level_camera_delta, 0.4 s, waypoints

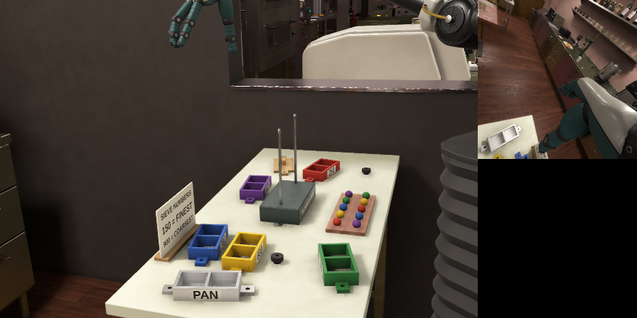R -67 104 1072, -13 98 -18, -83 -20 -52, 96, tips 15 -12 123, 21 106 124, 4 106 125, -13 107 122, -28 104 102. Base. Camera 1375, -1 31 95, 100 5 0

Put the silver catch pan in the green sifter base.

R465551541494498495500 B500500500
